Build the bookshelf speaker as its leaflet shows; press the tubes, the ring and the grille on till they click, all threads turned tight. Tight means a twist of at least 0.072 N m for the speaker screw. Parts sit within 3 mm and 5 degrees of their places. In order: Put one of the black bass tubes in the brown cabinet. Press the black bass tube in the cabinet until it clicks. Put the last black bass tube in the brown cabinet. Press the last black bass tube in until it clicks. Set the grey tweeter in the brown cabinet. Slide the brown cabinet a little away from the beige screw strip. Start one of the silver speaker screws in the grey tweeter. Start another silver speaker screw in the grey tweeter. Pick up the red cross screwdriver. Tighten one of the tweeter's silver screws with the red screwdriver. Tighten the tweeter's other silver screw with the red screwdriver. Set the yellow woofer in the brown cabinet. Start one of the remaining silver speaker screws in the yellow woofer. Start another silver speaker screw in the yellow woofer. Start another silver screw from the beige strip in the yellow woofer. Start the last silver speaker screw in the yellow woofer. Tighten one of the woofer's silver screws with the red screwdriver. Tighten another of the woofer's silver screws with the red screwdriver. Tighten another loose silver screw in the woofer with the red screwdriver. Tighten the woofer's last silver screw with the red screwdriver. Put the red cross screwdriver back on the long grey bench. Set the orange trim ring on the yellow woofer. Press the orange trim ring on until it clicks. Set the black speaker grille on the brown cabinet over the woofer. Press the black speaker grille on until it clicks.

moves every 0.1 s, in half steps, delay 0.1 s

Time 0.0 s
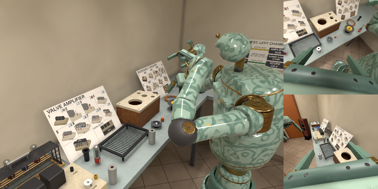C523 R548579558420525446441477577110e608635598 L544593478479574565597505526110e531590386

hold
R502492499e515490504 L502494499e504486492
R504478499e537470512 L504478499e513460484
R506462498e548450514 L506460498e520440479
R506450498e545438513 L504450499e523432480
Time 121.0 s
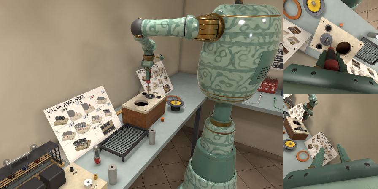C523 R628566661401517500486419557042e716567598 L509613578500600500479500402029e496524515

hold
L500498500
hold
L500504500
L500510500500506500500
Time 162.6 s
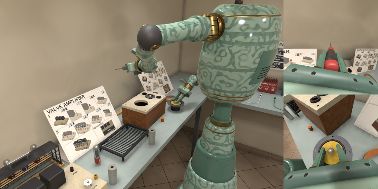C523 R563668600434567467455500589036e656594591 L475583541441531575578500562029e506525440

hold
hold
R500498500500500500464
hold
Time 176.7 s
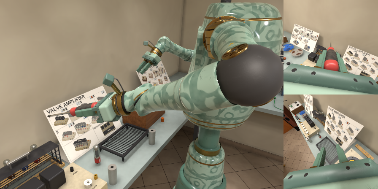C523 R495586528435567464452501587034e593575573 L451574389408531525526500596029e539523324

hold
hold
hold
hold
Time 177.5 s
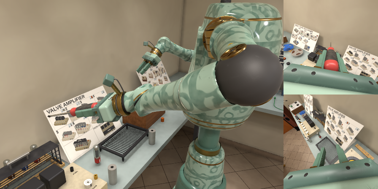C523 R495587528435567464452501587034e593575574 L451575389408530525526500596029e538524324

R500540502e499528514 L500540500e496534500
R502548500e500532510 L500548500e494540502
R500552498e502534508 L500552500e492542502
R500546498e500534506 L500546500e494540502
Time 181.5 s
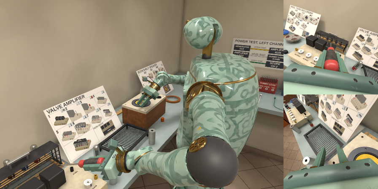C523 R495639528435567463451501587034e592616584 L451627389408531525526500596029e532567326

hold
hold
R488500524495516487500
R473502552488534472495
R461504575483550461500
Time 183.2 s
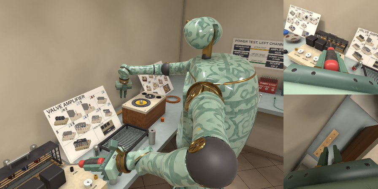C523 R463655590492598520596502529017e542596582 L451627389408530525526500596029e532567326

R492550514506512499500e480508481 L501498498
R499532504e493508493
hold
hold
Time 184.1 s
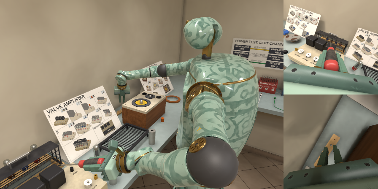C523 R461665594495597524598500520017e535597577 L451627389408530525526500596029e532567326

R499536502
R500532500
R500522500
hold
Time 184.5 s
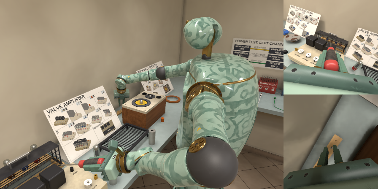C523 R461672595495597524598500520017e533601574 L451627389408530525526500596029e532567326

R503502500
R502500501
hold
hold
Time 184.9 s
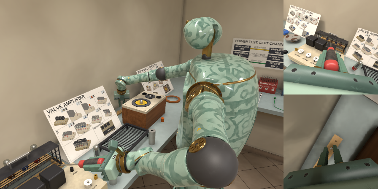C523 R461674595495597524598500520017e533602573 L451627389408530525526500596029e532567326

R500508500
R501520498
R501524498
R500518500
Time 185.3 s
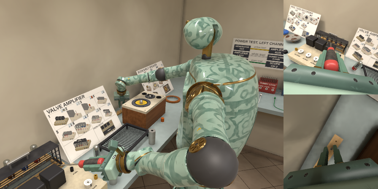C523 R461676595495597524598500520017e533603572 L451627389408530525526500596029e532567326

R500510500
hold
hold
R502500501500500500489
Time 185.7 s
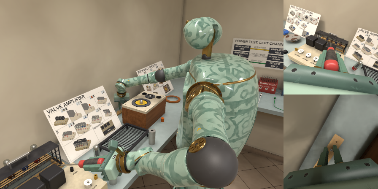C523 R460679595495597524598500520017e532604571 L451627389408530525526500596029e532567326

hold
hold
hold
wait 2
R501474498
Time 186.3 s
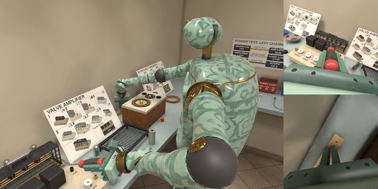C523 R461679595495597524598500520008e532604571 L451627389408530525526500596029e532567326

R501446498e507464525
R503422500498498499500
R508406496498492499500
R520406485497476498500
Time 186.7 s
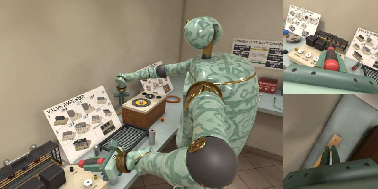C523 R461666595495597523598500521008e534598575 L451627389408530525526500596029e532567326

R537414475495458497500
R554422465495442497500
R563430456496430499500
R568434453496422499500
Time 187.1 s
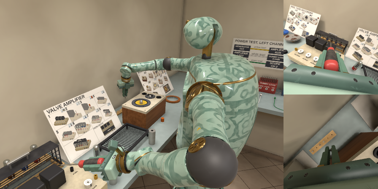C523 R469648589489598518585499553008e545588586 L451627389408530525526500596029e532567326

R571438452497418500500
R573452449499416502500
R573468449500416503500
R560492457501430506500
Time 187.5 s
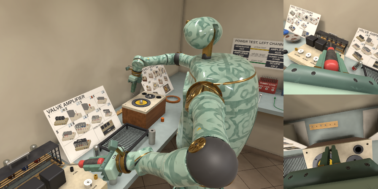C523 R485637578480598508540500592008e563581594 L451627389408530525526500596029e532567326

R544512470501448506500
R526530481500468503500
R511536491500486500500
R504526498
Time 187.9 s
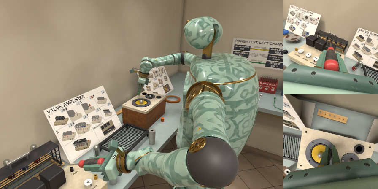C523 R493640572476597502507500600008e574580596 L451627389408530525526500596029e532567326

hold
hold
hold
R500500503499500504500
R501502506501500513500
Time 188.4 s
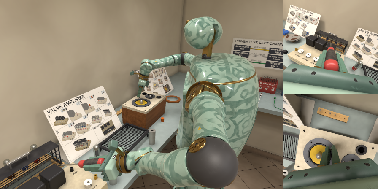C523 R493643572476597501506500600008e574581596 L451627389408530525526500596029e532567326

R503502507503500517500
R502504504
R500504503
R499506502499500502500
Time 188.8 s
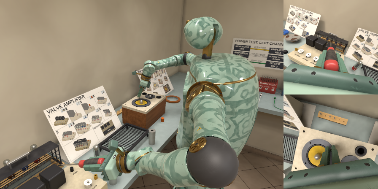C523 R493643573468595502506499600008e578581597 L451627389408530525526500596029e532567326

R500504500
R501504498500500500500
R501506498
R501508498
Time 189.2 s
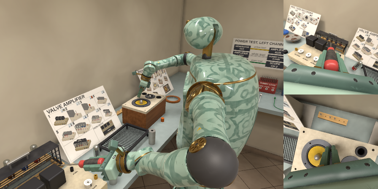C523 R493644573467594502506500600008e579581597 L451627389408530525526500596029e532567326

R501510498
R501514498
R500500500500500500500
hold
R500500500
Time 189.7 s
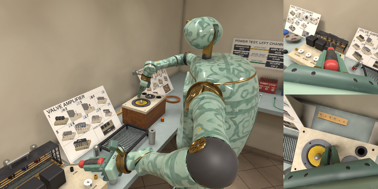C523 R493644573467594503506499600008e579581597 L451627389408530525526500596029e532567326

hold
hold
hold
R500500500498500499500
R501500498
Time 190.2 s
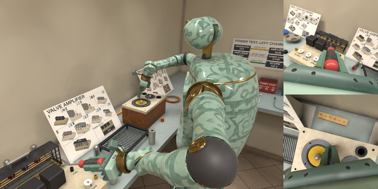C523 R493644573467594503506499600008e579581597 L451627389408530525526500596029e532567326

R501502498
hold
hold
R500502500
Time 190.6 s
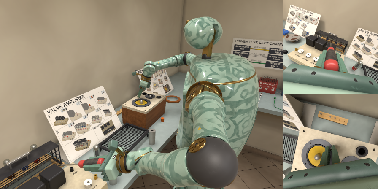C523 R493644573467595502506500600008e579582597 L451627389408530525526500596029e532567326

hold
R502502501
R502502501
R500502500
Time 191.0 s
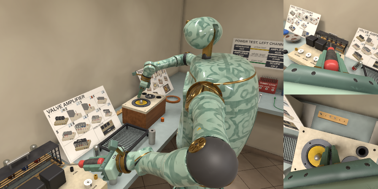C523 R493645573467595502506500600008e579582597 L451627389408530525526500596029e532567326

R500504500
hold
hold
R500502500
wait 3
R498502499
R499502502
hold
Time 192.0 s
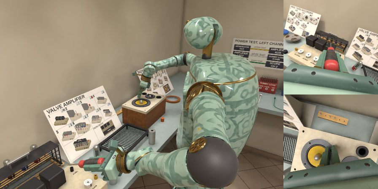C523 R493645573467595502506500600008e579582597 L451627389408530525526500596029e532567326

R500502503
R502504504
R503502502
R504502501
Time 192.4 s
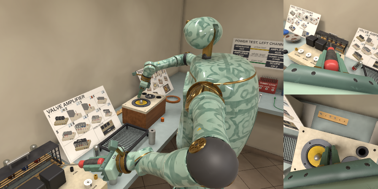C523 R493645573467594502506500600008e579582597 L451627389408530525526500596029e532567326

R504504501501500498500
R504504498
hold
R501502496
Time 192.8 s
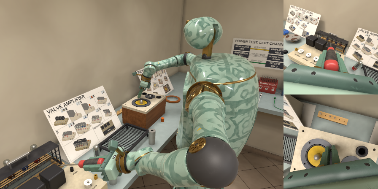C523 R493645573467594502506499600008e579582597 L451627389408530525526500596029e532567326

hold
R498504496
R497502498
hold
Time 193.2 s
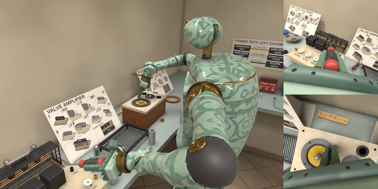C523 R493645572468595502506499600008e578582597 L451627389408530525526500596029e532567326

R500500500
hold
R500502500
R500504500
R500504500
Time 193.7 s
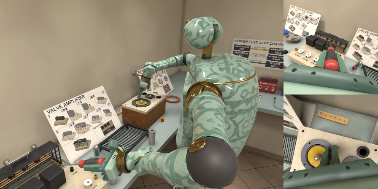C523 R493646572468595502506500600008e578582596 L451627389408530525526500596029e532567326

hold
R500502500
R500504500
hold
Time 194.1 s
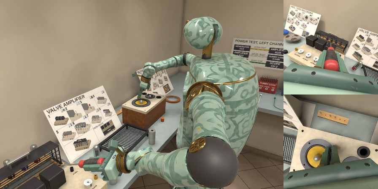C523 R493646572468595502506500600008e578582596 L451627389408530525526500596029e532567326

R501502498
R501502498
R501504498
hold
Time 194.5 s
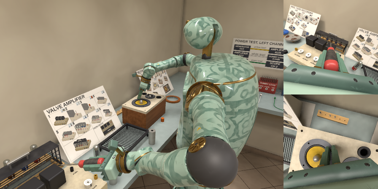C523 R493647573468595502506499600008e578582596 L451627389408530525526500596029e532567326

R500504500
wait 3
R502504501500500497500
R502502501
R500500500500500500500
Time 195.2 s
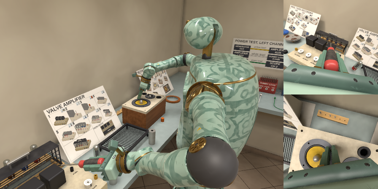C523 R493647573468595502506500600008e578583596 L451627389408530525526500596029e532567326

hold
hold
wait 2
R500500500500500500509
hold
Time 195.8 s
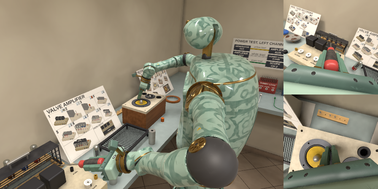C523 R493647573468595502506500600008e578583596 L451627389408530525526500596029e532567326

hold
hold
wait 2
R499476502500502500500
R496456502500506500500
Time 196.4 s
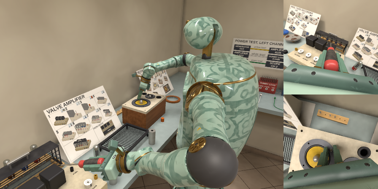C523 R493647573469595502506500600017e578583596 L451627389408530525526500596029e532567326

R485456507497518498500
R469470512495534494500
R447492523494556491500
R430514533493574490500
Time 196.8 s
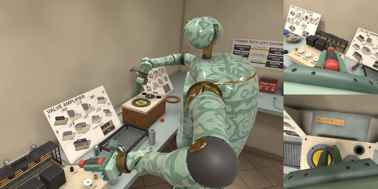C523 R488639575472596506525502597017e574581596 L451627389408530525526500596029e532567326

R421530535494582491500
R418538535496586492500
R420544536499586494500
R426550535504582498500
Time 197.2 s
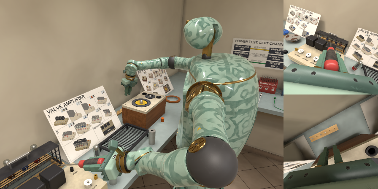C523 R471645583485598515577502564017e553586590 L451627389408530525526500596029e532567326

R438558529506570499500
R452562522504552501500
R474558513504530501500
R491548506504512501500
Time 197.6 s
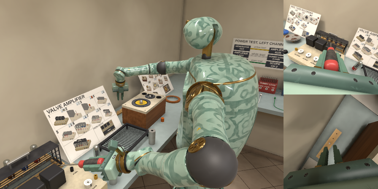C523 R459658588495597522597500523017e535593578 L451627389408530525526500596029e532567326

R498526503503504502500
hold
hold
hold
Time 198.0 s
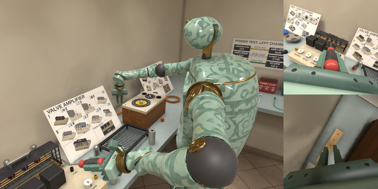C523 R458663589495597524598500520017e532596575 L451627389408530525526500596029e532567326

R494514501
R489528502500498500500
R492536501
R497538500
R502532501
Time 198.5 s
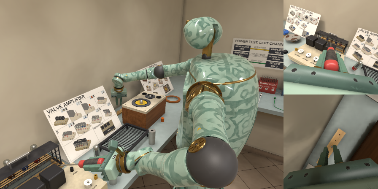C523 R456668589495597524598500521017e530598571 L451627389408530525526500596029e532567326

R502524501
R501512498
hold
hold
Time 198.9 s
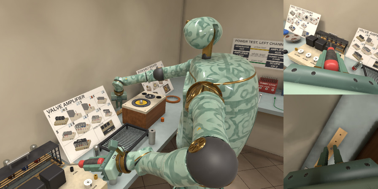C523 R456673589495597524598500521017e529601569 L451627389408530525526500596029e532567326

hold
R502500501
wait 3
R500510500
R500520500498502499500
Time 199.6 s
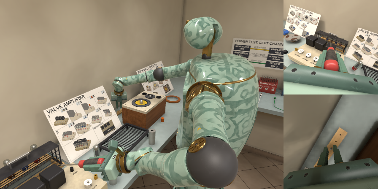C523 R456673589495597524598500521017e529601569 L451627389408530525526500596029e532567326

R500524500
R498520499
R501512498
hold
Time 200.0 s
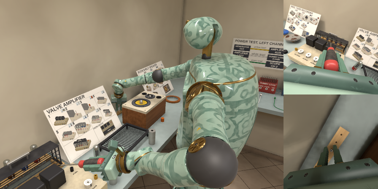C523 R456678589496597523598500520017e527603566 L451627389408530525526500596029e532567326

hold
hold
R500498500500500500490
hold
hold
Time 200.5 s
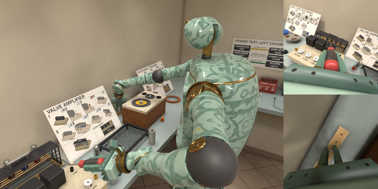C523 R456678589496597523598500520008e527603566 L451627389408530525526500596029e532567326

hold
R502500501500500500497
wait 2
R500498500
hold
R501484498
R501458498
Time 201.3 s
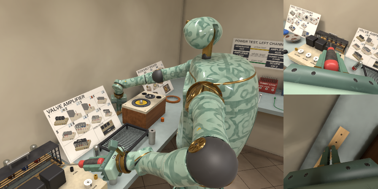C523 R456678589496597523598499520008e527603566 L451627389408530525526500596029e532567326

R505428496500494500500
R509406491498486499500
R519400480495466497500
R533406460492438494500
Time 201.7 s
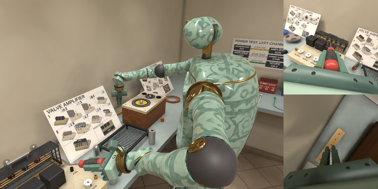C523 R457662587494597522596500528008e531597573 L451627389408530525526500596029e532567326

R545418446492416494500
R552424437492402494500
R556434432492396497500
R556442432494392501500
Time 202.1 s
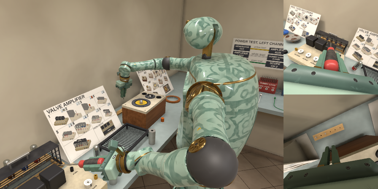C523 R467644575487599511560499580008e543587585 L451627389408530525526500596029e532567326

R555452433497392505500
R554464431497394508500
R548482439497406510500
R539502452499424512500
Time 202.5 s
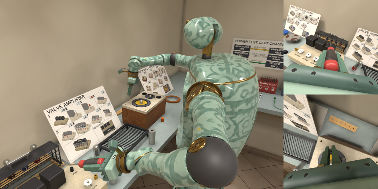C523 R478635561480598496487501599008e555581592 L451627389408530525526500596029e532567326

R526522467499450509500
R513538482499474504500
R505536493499490502500
R502518497
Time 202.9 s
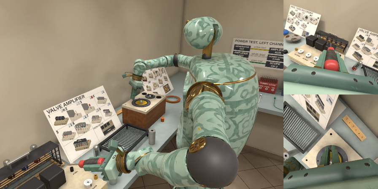C523 R483641555478597490456500590008e560583593 L451627389408530525526500596029e532567326

hold
R500498500500500500500
hold
hold
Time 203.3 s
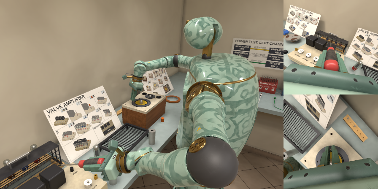C523 R483642555478597489455500589008e560584593 L451627389408530525526500596029e532567326

hold
hold
R501498498
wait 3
R500502500
R499506502
